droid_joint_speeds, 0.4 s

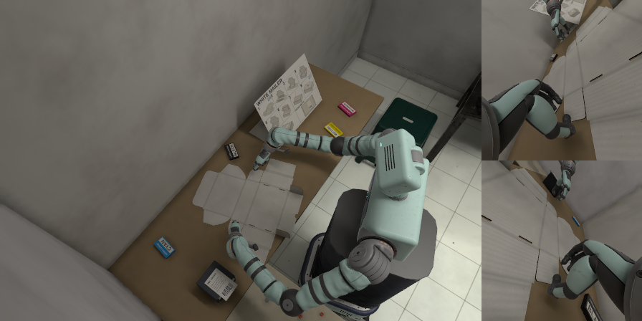R joints 36 22 -9 72 83 -81 -34, 571 -169 41, 15 9 -98, 43 89 15, 14, tips 15 21 90, 14 58 92, 5 36 62. L joints 41 43 -39 79 94 -54 -28, 560 180 41, 16 -7 -98, -48 87 -14, 14, tips 14 -20 91, 14 -58 91, 5 -37 62. Torso joints 285. Base. Camera 260 633 1542, 24 -46 -86, -93 -36 -6

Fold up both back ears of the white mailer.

[0.22, -0.08, 0.05, -0.59, 0.00, 0.22, -0.48, 0.83, 0.000, 0.000, 0.000, 0.000, 0.000, 0.000, 0.000, 0.000, 0.000, 0.11, -0.21, 0.06, -0.55, 0.18, 0.01, -0.49, 0.82, 0.000, 0.000, 0.000, 0.000, 0.000, 0.000, 0.000, 0.000, 0.000, 0.000, 0.000, 0.000, 0.000]
